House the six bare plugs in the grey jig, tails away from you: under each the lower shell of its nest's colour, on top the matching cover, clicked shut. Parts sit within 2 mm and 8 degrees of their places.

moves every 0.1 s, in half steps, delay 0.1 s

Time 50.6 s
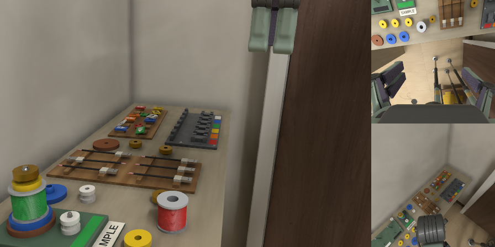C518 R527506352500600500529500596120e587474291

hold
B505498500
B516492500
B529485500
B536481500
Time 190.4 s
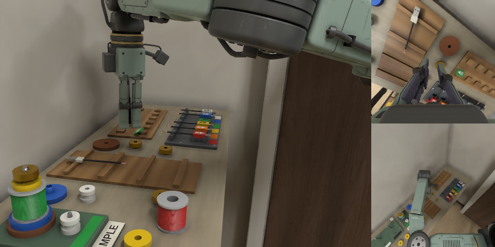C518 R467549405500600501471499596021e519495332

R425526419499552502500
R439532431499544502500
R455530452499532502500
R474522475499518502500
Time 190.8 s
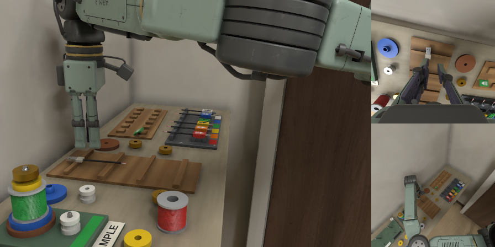C518 R454555391501600501501499600021e520500329

R488512489499508502500
hold
hold
hold
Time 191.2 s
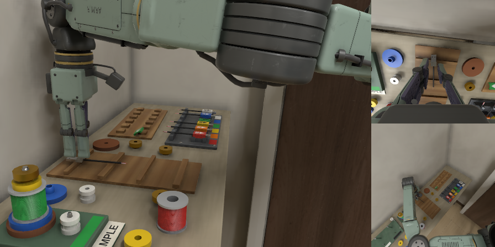C518 R452557389500600500505500600021e520501329

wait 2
R499512502499500502500
R498524503499500504500
R498524503
R499512502502500501489
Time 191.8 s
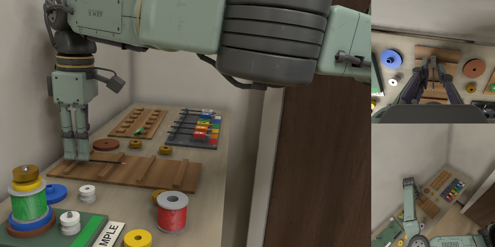C518 R452560390498600500505500600021e520502329

R498502499500500500500
hold
hold
hold
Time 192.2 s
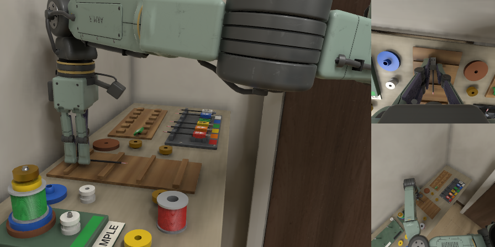C518 R452561390498600500505500600015e520502329

R500498500500500500494
R500498500500500500504
R500490500
R503482502500496500500
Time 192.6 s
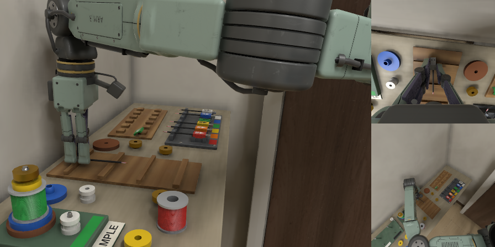C518 R452560390498600500505500600014e520502329

R516466516500478500500
R534456536500456500500
R552452558500430500500
R565462572501412498500
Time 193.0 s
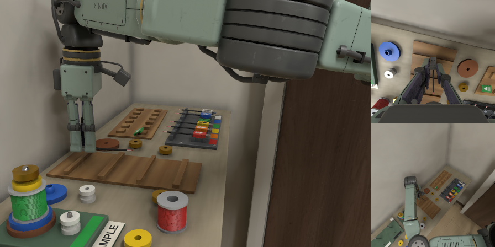C518 R456553394498600499483500599014e520497330

R572478579501400498500
R573490580501398498500
R573496580501398498500
R575498581501398498500
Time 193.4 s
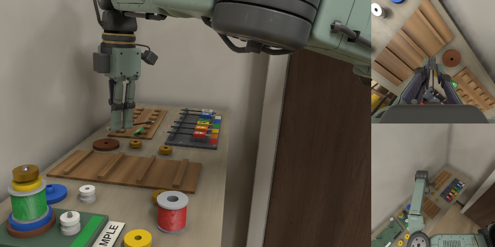C518 R471549410498600498425500566014e518490335

R576500580501396498500
R573500580503398499500
R573500580503398499500
R572502579503398499500
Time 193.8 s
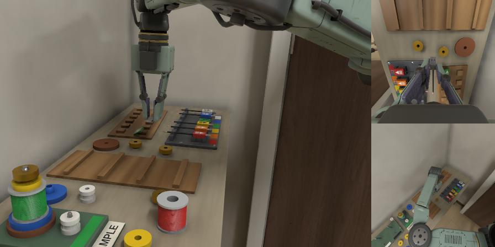C518 R486548427500600499400500500014e515484343

R573504580503396499500
R575504581503394499500e479486558
R573504580500396500500e473504564
R573508580500398500500e470514572
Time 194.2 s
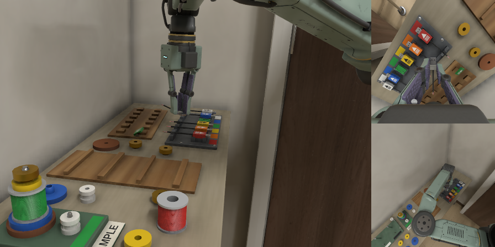C518 R502549443500600500425500433014e511480355

R566516573500408500500e473516567
R555524560502422501500e482508558
R534528538503446499500
R520528521503468499500
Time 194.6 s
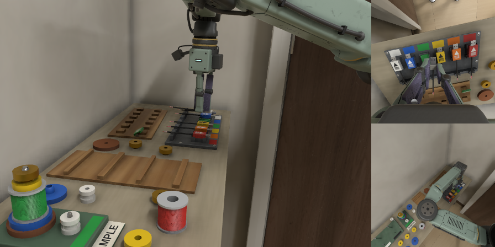C518 R514553457500600500476499403014e507481368

R507518507
hold
R500500500500500500500
hold
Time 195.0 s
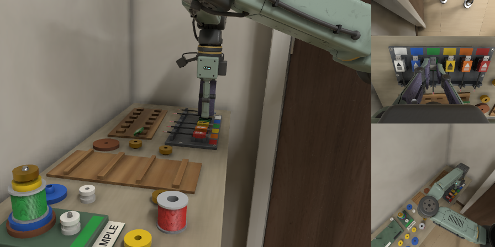C518 R516556458500600500485500401014e507482369

R500500500
R500504500
R500508500
R500510500
R500510500
R500508500
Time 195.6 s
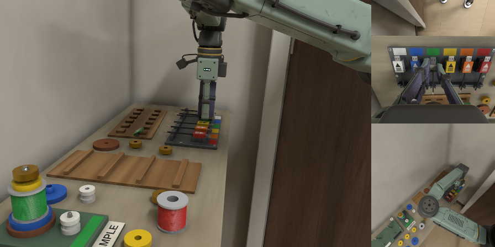C518 R516557458500600500485500401014e507482369

R500506500
hold
R500502500
hold
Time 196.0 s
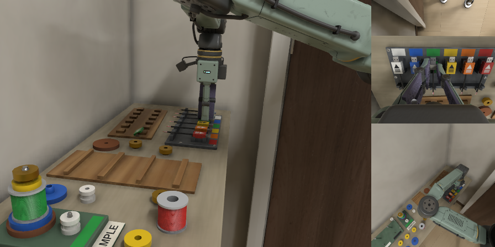C518 R516559458500600500485500401014e506483369

hold
R500500500500500500510
R500500500500500500506
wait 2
R500496500
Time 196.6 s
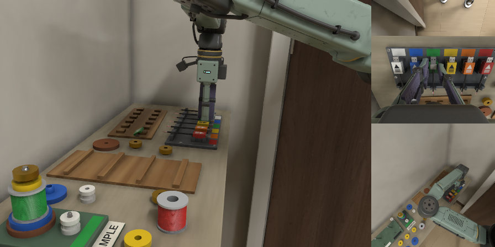C518 R516559458500600500485500401021e506483369

R500488500
R487478494498500499515
R465474483499498497500
R438470469500496493500
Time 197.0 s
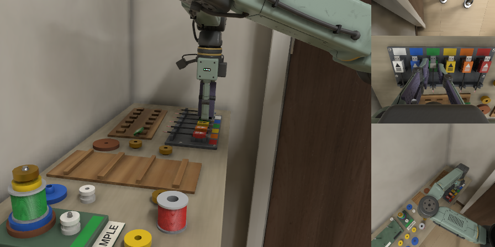C518 R514556457500600500485500401024e507482367

R411466456500496490500
R397470448500494490500
R394484446500494490500
R391496444500494490500
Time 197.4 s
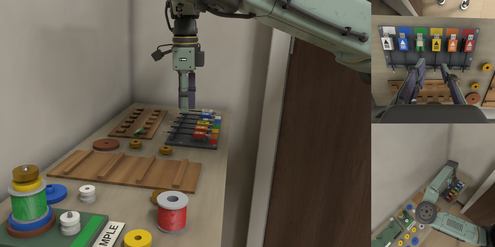C518 R496549449507600500488501401036e509484359

R392506445500494490500
R404516453498496492500
R422530461499496494500
R451536476499498497500
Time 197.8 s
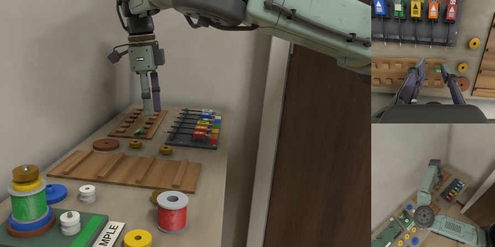C518 R476551438515599500492502400036e508489357

R478530490
R496516499
R500506500
hold
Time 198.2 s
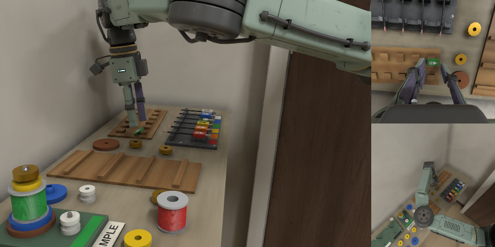C518 R471556436516599501493502400036e507492357

hold
hold
hold
R502508501496498495500
R506516502492498490500
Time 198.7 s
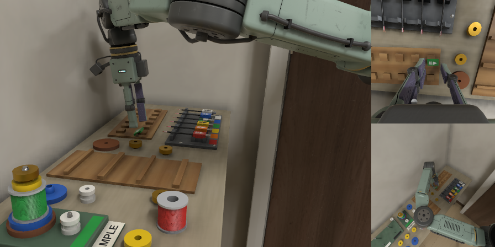C518 R471557436516599500493501400036e507492358

R506524502494498491500
R504524501
R503518499
hold
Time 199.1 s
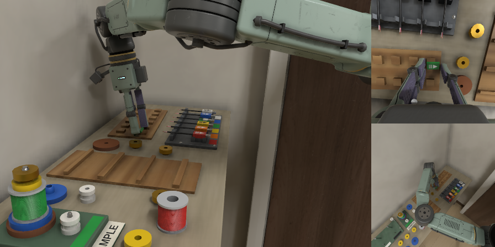C518 R472561436520598497494498400036e506494360

hold
R500500500
R500500500500500500487
hold
hold
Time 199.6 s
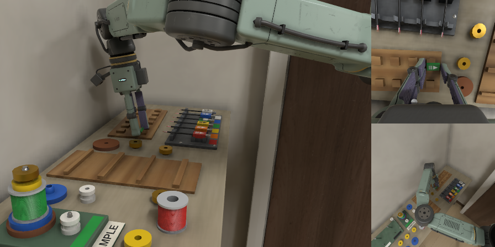C518 R472561436520598497494498400034e506494360

hold
hold
hold
hold
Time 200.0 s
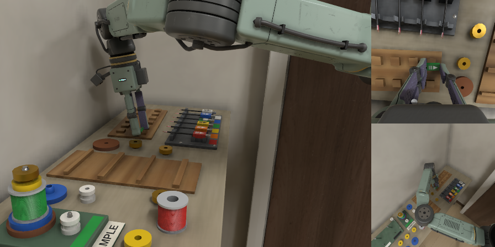C518 R472561436520598497494498400030e506494360

R500500500500500500490
hold
hold
hold
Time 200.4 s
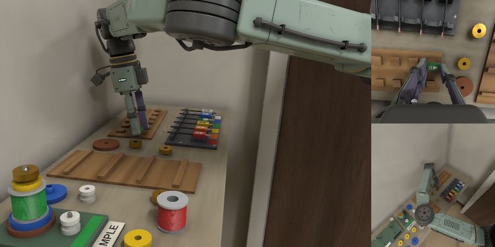C518 R472561436520598497494499400029e506494360

hold
R497484501
R496468499501500506500
R506464502503502534500
R520472502506506565500e537442436
R529488503508506569500
